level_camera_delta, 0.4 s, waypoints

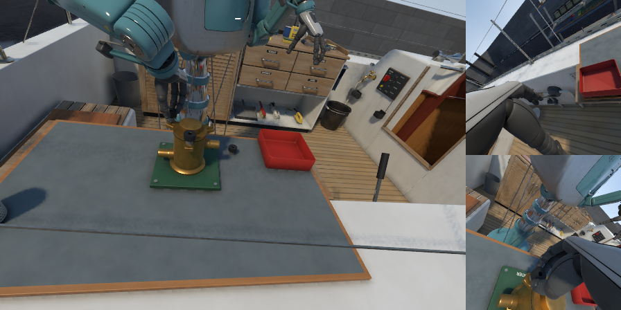R -103 287 491, 0 100 0, 32 0 95, 21, tips 15 29 124, 23 65 125, 6 64 125. L 298 180 854, 0 100 0, -74 0 67, 96, tips 15 12 123, 21 -106 124, 4 -106 125. Base. Camera 464, 12 63 77, 98 -19 0

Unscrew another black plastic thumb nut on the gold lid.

R500501502500543500506t500498499i500503500m500503500 L499500500 B500500500
